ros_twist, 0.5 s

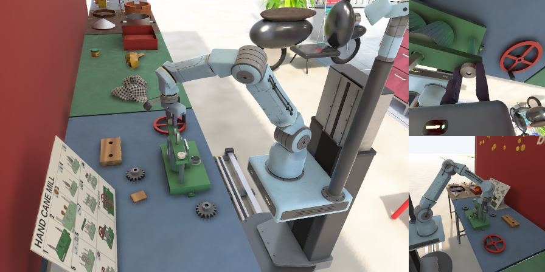R 525 -168 964, -1 -1 -100, 50 -87 1, 26. Base. Camera 689 934 1650, -23 -79 -57, -97 24 5

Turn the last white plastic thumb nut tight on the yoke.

twist: {linear: {x: -0.022, y: 0.000, z: 0.001}, angular: {x: 0.02, y: 0.00, z: -1.73}}
gripper: {position: 0.016}
cmd_vel: {linear: {x: 0.000, y: 0.000}, angular: {z: 0.000}}
